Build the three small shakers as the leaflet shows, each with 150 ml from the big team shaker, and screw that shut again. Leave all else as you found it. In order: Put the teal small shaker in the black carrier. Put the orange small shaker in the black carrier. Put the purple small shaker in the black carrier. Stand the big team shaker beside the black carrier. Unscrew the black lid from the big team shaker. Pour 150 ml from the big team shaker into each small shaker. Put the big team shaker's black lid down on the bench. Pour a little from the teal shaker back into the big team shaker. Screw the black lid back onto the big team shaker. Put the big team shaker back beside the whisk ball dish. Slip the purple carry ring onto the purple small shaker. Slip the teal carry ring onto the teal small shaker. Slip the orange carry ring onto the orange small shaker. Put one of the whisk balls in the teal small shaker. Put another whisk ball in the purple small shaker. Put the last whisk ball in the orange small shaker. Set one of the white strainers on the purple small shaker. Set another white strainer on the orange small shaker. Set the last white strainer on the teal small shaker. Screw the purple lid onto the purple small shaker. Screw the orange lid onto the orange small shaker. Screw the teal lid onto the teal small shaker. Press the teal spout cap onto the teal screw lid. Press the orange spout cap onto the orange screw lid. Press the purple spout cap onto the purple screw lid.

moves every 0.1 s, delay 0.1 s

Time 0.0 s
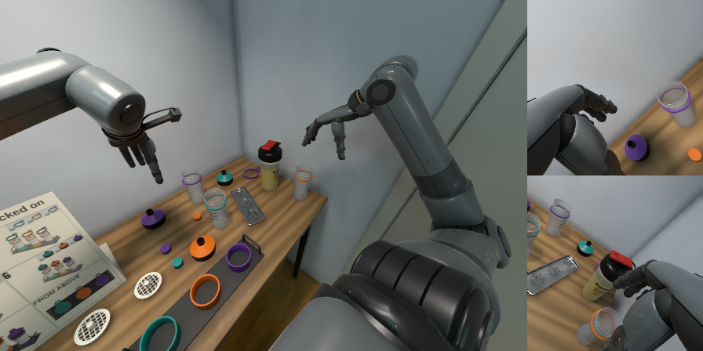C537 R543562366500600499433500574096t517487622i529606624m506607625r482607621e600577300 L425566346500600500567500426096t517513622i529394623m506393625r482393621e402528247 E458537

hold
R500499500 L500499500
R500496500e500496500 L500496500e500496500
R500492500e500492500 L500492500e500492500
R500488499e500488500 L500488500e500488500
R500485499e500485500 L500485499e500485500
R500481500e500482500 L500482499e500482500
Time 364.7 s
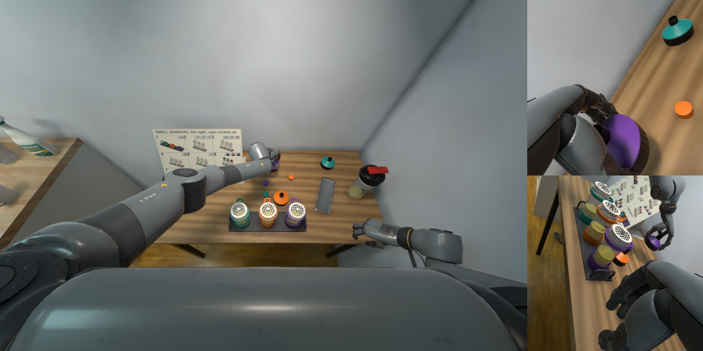C557 R590666286500600500424499565025t517526623i525568625m506567624r487540566e627546227 L512683384500600501449500414069t516493624i528408625m506406625r487458557e453593300 E500558

Lt504468495r500499499
Ri500501500
Rt499493502i501509502m500505501r500500503
Rt499480502i502522502m500517502r500499519
Rt500469500i503531500m500524503r499521546
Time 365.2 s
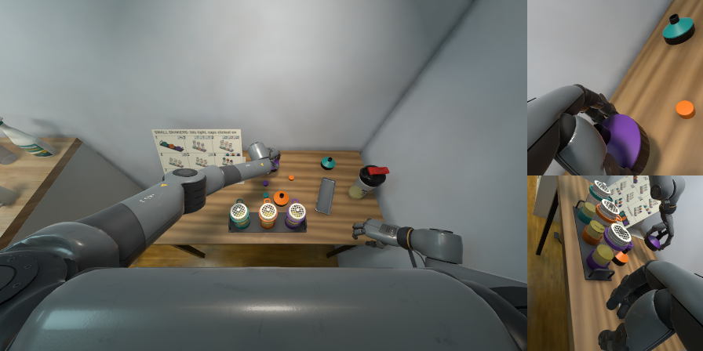C558 R590666286500600500424500565029t517524624i526570625m506568625r487540567e627546225 L511684383500600500449500414069t517493624i528408625m506406625r486457556e453593298 E500558

Rt501470497i503528497m500526501r496555550
Rt501480496m500524498r495560533
Rr496546508
Rr498520498
Rr499509498
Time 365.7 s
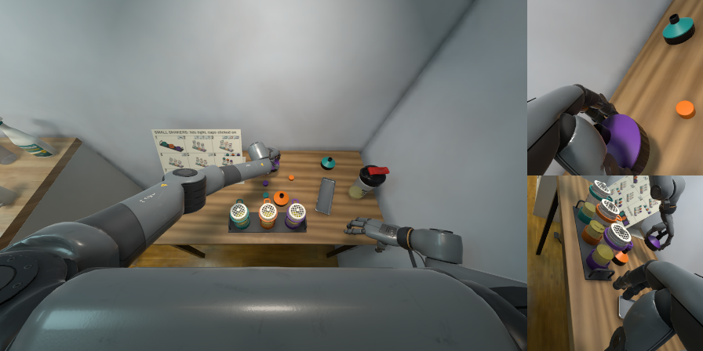C558 R590666286500600500424500565096t517488622i529606624m506604626r483598623e627546225 L511684383500600500449500414069t517493624i528408625m506406625r486457556e453592298 E500558

hold
R498500500501499499500t500508502i500497501m500497500r500497500 L501499497500499500500
R494500500504496497500i500496502m500495500 L505493487500496500500
R489500500507494495500r500496500 L508486475500493500500
R484500500509492493500i500495500m500496499r500496500 L510479466500491500500
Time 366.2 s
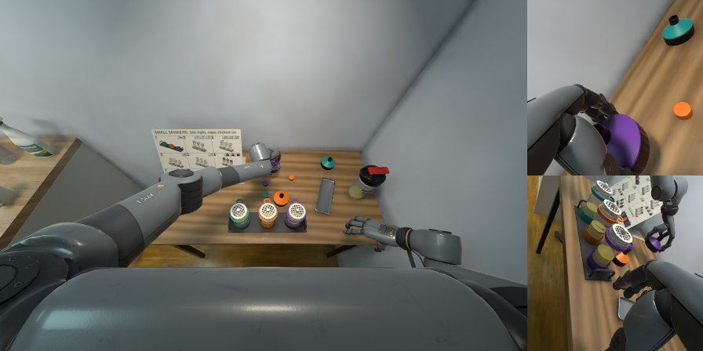C558 R588666285501600502422500563094t517493623i529604624m506604625r482603621e626547223 L512683380500600500451500413069t517493624i528408625m506406625r486457556e449594297 E500558

R482502501511490492500i500497500m500501500r500496500 L512476461500489500500
R482503503512489492500t500505501i500499500m500501500 L514477459500488500500
R483504503512489493500t499500500i500500499m500497500 L515480458500487500500e489511488
R483505503513489494500t500503500i500498500m500497500 L515482458500487500500
R483506503513490494500t500506501i500496501m500497500 L516483457499488501500
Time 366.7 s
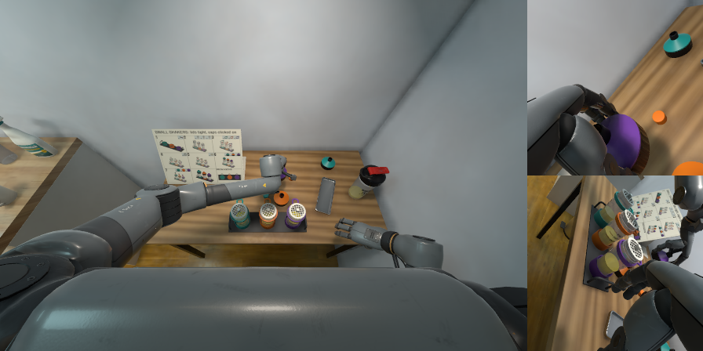C558 R580667288513596524412500547086t517497624i528599625m506601625r483599621e624556214 L519671360501600501471501404069t517493624i528408625m506406625r486457556e436600291 E500558

R483506502513490495500t500498500i500501500 L515485456499488501500
R483506502513489495500 L515486455500487500500e510512485
R483507502513489496500i500502499 L516488454499487501500e514512486
R483508503514489496500 L517490454499487501500e518513484
R483509503514489497500 L516491454499487501500e520513482
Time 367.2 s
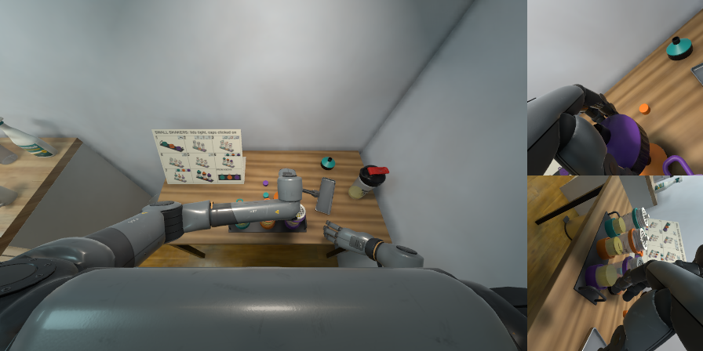C558 R570671291514584553403500526087t517495624i528598625m506599625r483599621e613574200 L528662334501600501498501400069t517493624i528408625m506406625r486457556e441609281 E500558

R484509502513490498500 L515493457499488501500t502468495e521510482
R484509503513490498500 L512499465500490501500e519508485
R484510503514489498500 L509503476500493501500
R484511504514489499500 L504503488
R484511504514489500500 L501501497
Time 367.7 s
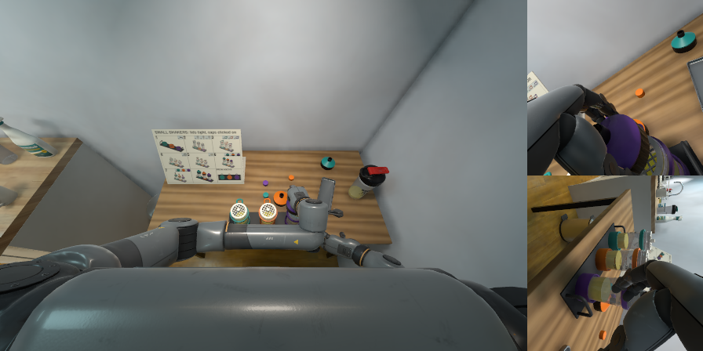C558 R561675293506568573400500508087t517495624i528598625m506599625r483599621e602584194 L534660317500600501516501401069t517493624i528408625m506406625r486457556e448612275 E500558

R484511504514489501500 L500500500499500500500
R484512504514489501500
R484512504513489501500 L500500500
R485513504513490502500
R485514504513490503500
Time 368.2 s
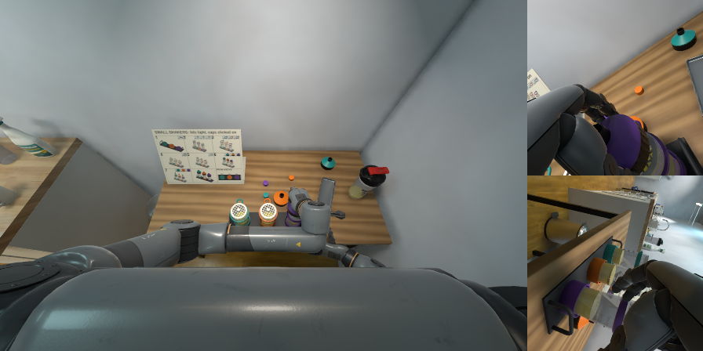C558 R552680296488545588401500487087t517495624i528598625m506599625r483599621e591596195 L534660316500600500516500401069t517493624i528408625m506406625r486457556e449613274 E500558

R484514505513489503500
R484514505513489503500
R485513505513490504500
R489511504510492504500
R492508503506495502500
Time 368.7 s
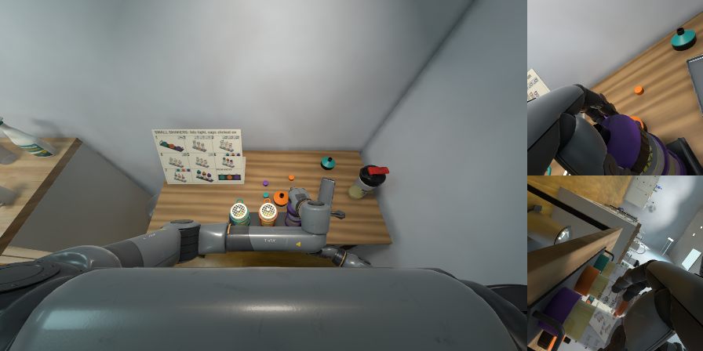C558 R543687298468520593405500468087t517495624i528598625m506599625r483599621e585608207 L534660316500600500516500401069t517493624i528408625m506406625r486457556e448613274 E500558

R496503501503497501500
R499500500
hold
hold
R496501507
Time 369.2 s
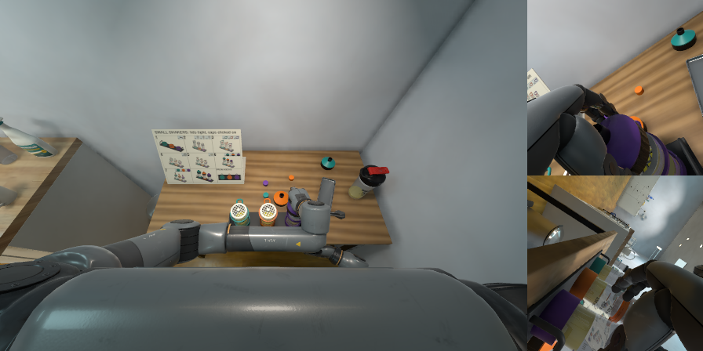C558 R541689299463513592407499463087t517495624i528598625m506599625r483599621e583610212 L534660316500600500516500401069t517493624i528408625m506406625r486457556e448613274 E500558

R492502515
R488503522
R487504525
R488505526
R490505525
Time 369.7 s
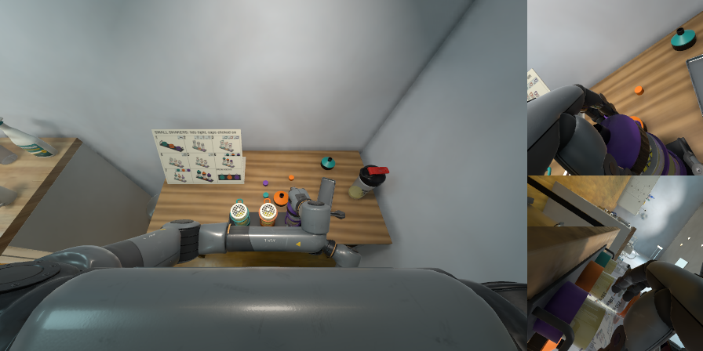C558 R536690308463513592407499463087t517495624i528598625m506599625r483599621e581614218 L534660316500600500516500401069t517493624i528408625m506406625r486457556e448613274 E500558

R490505524
R490505523
R492504519
R494503514
R497502507
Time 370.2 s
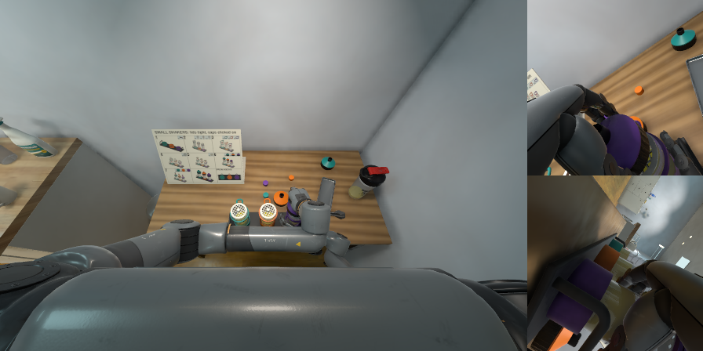C558 R531693320463513592407499463087t517495624i528598625m506599625r483599621e577617229 L534660316500600500516500401069t517493624i528408625m506406625r486457556e448613274 E500558

hold
hold
Rt500499500i500496500m500498500r500498500
Ri499491500m500492500r501492500
Ri499488500m500488500r501489500
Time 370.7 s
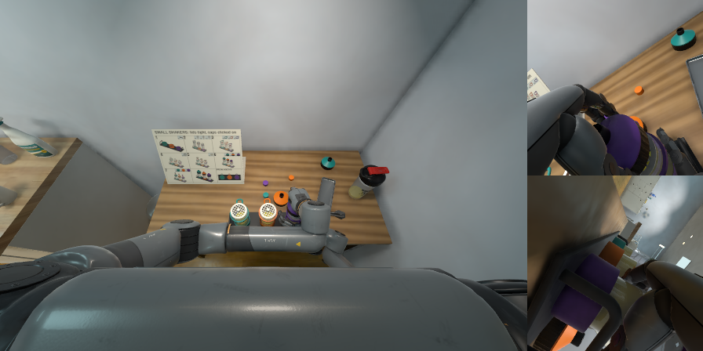C558 R530693322463513592407499463087t517494624i528597625m506598625r483598621e576618231 L534660316500600500516500401069t517493624i528408625m506406625r486457556e448613274 E500558

Rt500499500i499488500m500488500r501489500
Ri499488500m500488500r501489500
Rt500499500i499488500m500488500r501488500
Rt501499500i499488500m500488500r501488500
Ri499488500m500488500r501488500
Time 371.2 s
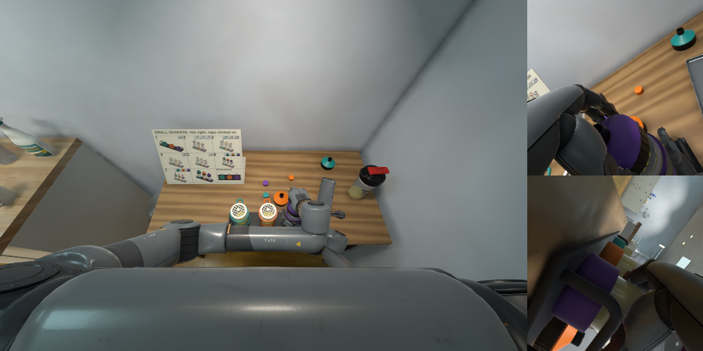C558 R530693322463514592407499462070t516492623i526578625m506580625r484581621e576618231 L534660316500600500516500401069t517493624i528408625m506406625r486457556e448613274 E500558

Ri499488500m500488500r501488500
Rt500509502i500496499m500499499r501494500
Rt500529503i499488496m500495498r500495500
Rt501546498i498479492m500491496r500497500
Rt502545495i498478492m500489496
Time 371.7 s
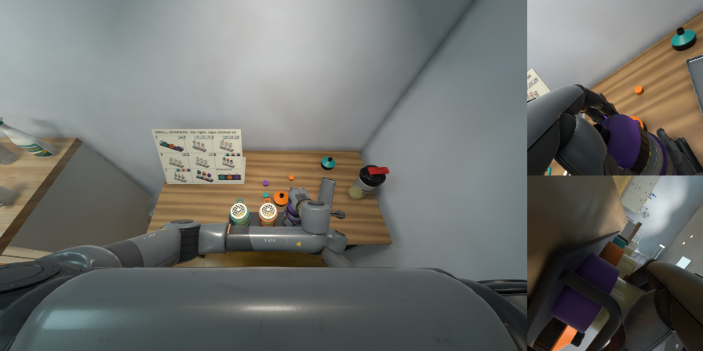C558 R530693322463513592407499463052t517499625i525567624m506568624r486566621e576618231 L534660316500600500516500401069t517493624i528408625m506406625r486457556e449613274 E500558

Rt503536494r501493498
Rt503534491i498474492m500491498
Rt503536490i498471492m500488498
Rt503536489i497470491m500488497
Rt503537490i497469490m500489497 L500500499
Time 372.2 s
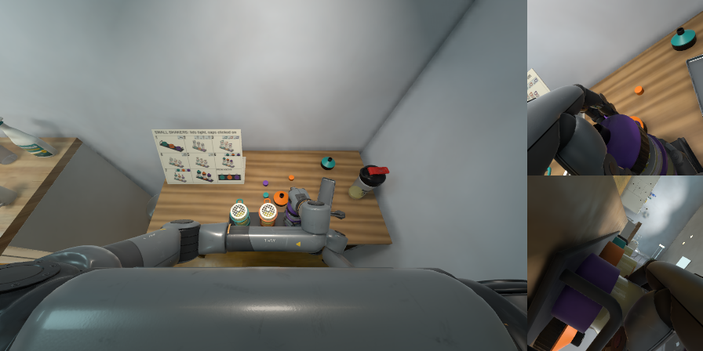C558 R530693322463513592407499463028t517516623i525565624m506557622r486563620e576618231 L534660316500600500516500401069t517493624i528408625m506406625r486457556e449613274 E500558

Rt503538490i497468489m500489497r500496499 L502504498501500499500
Rt503539490i497467488m500489497 L503508496
L502509497
Rt504542489i497465487m500488495r500497499 L501509499
hold
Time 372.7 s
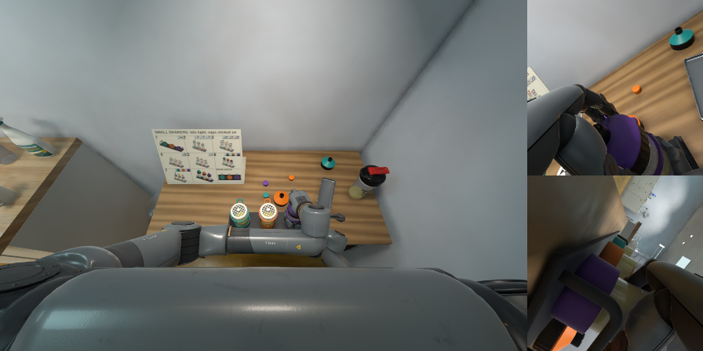C558 R530693322463513592407499463029t516513622i525564626m506553623r486560620e576618231 L535663315501600501516501401069t517493624i528408625m506406625r486457556e449613273 E500558

hold
hold
hold
Rt504541490 L500502499
L501504499
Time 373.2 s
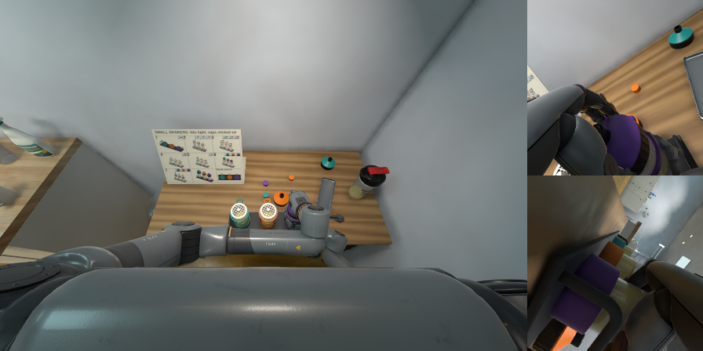C558 R530693322463513592407499463030t516513622i525566626m506553623r486559619e576618231 L535664315501600501516501401069t517493624i528408625m506406625r486457556e449613273 E500558

L501505500t502468496i499516500
L501505500
L500506500
L500506500
L500505500
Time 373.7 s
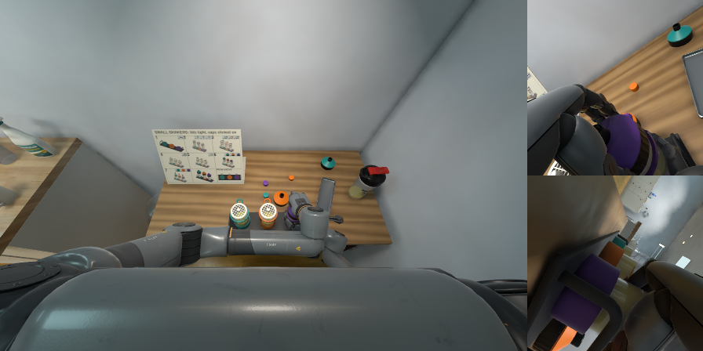C558 R530693322463513592407499463030t516513622i525566626m506553623r486559619e576618231 L535667315501600501516501401069t516493624i528408625m506407625r486457556e450613272 E500558

L500504499
L500504500
L500504500
L499504500
R500500500500500500500 L500500500500500500500
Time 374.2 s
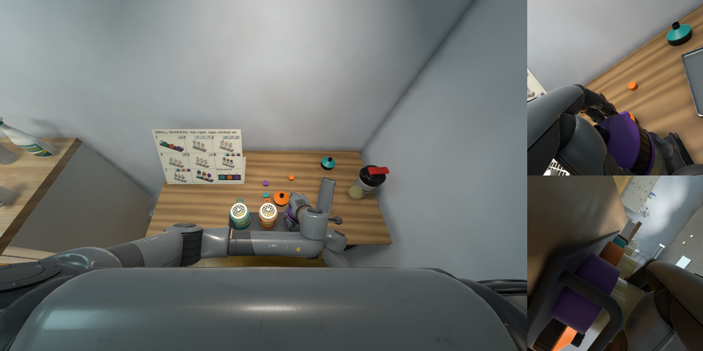C558 R530693322463513592407499463030t517513622i525566626m506553623r486559619e576618231 L536669315501600501516501401069t516494624i528408625m506407624r486457556e450614272 E500558

Rt503540490m500489495r500498500
hold
hold
hold
hold
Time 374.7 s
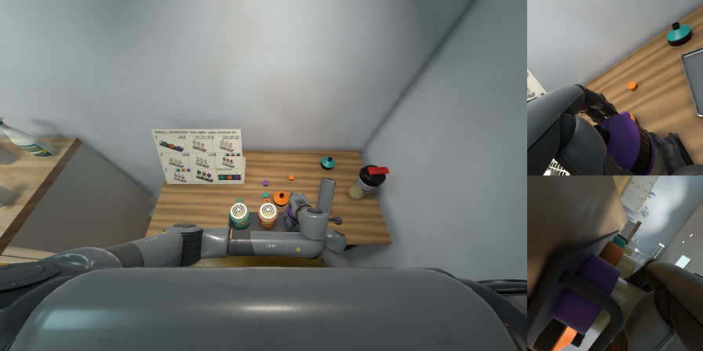C558 R530693322463514592407499463030t517513622i525566626m506553624r486559620e576618231 L535669315501600501516501401069t516494624i528408625m506407624r486457556e450614272 E500558

hold
L499500499e501504492
Le504509479
Le507510471
Le510509469
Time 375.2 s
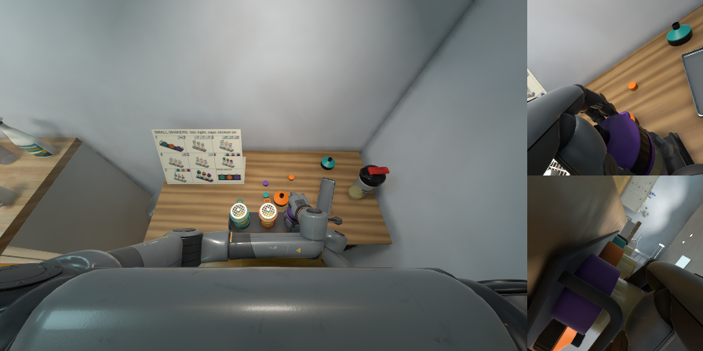C558 R530693322463514592407499463030t516513622i525566626m506553624r486560620e576618231 L535669315501600501516501401069t516494624i528408625m506407624r486457556e450615267 E500558

Le511508469
Rt504539491i497465487r500496499 L500501499e511506474
L500502499e505502488
L500502500500503500500e495499504
L499502500500514500500e482499514
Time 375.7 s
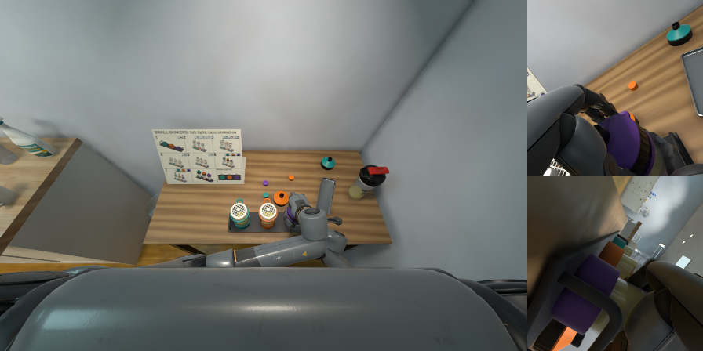C558 R530693322463513592407499463030t516513622i525566627m506553624r486559620e576618231 L535669315501600502516501401069t516493624i528408625m506407624r486457556e455619255 E500558

L499503500499527501500
Rt504539491 L498503500499539501500e460495522
L498503499499548500500
L497503500499552500500
L498503500500552500500
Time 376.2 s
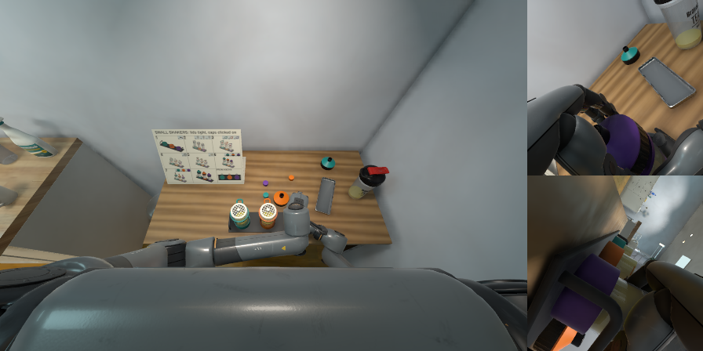C558 R530694323463513592407499463030t517512622i525566627m506552623r486558620e576618232 L535669315501600501461502408069t516493624i528408625m506407624r486457556e438617265 E500558

L498503501500552501500t504468495
L498503501499551501500
L498502501499546500500
R500500500 L499502501499542500500
L499502501499538501500
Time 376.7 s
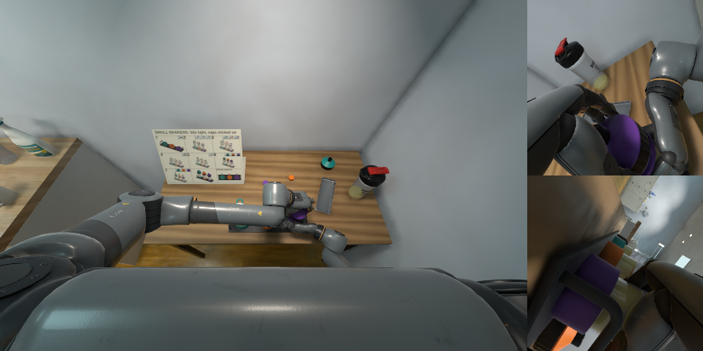C558 R530693322463513592407499463030t518512622i525566627m506552623r486558620e576618232 L535670315501600502403501478069t517494624i528408625m506407624r486457556e426598291 E500558

L498502502499534501500e526454537
Rt502539491m500490496 L499502502499532501500e526473521
L499502501499534501500
L499502501499539501500t501468495i499516500m500516499
Rt501538491 L500502501500543501500
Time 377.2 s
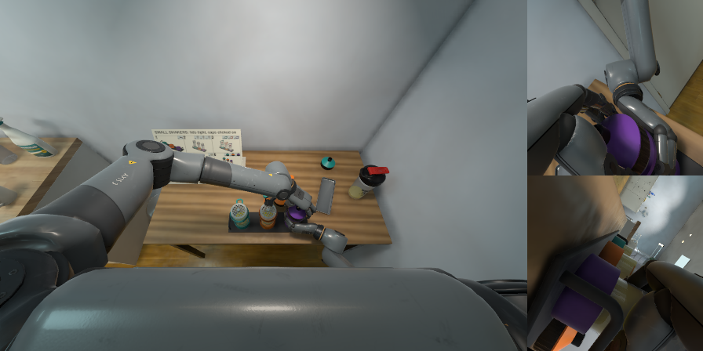C558 R530693323463513592407498463030t518512622i525566627m506553624r486558620e576618232 L534670315501600502409500542069t518493624i528408625m506407624r486457556e437578308 E500558

L500502500500547501500
L501501500500551501500
Rt501537492i497466488 L502501500500552502500
L502501500500552502500
L502501500501551501500t500468496i499516501
